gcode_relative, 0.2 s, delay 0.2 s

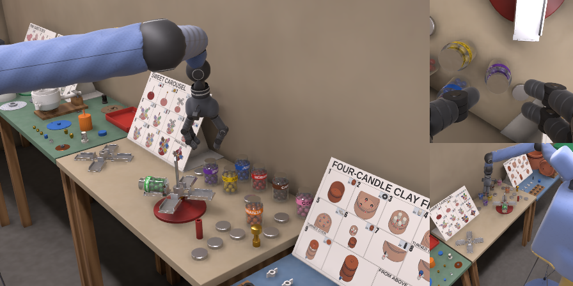R 876 -194 162, 10 8 -99, -61 79 0, 52, tips 0 -38 176, 15 37 178, -15 37 178. Base. Camera -5 -1582 899, 50 76 -41, 82 -57 -5

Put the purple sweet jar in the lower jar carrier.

G91 G1 X2.1 Y0.0 Z-1.8 A-0.2 B0.3 C-0.1 S52.1
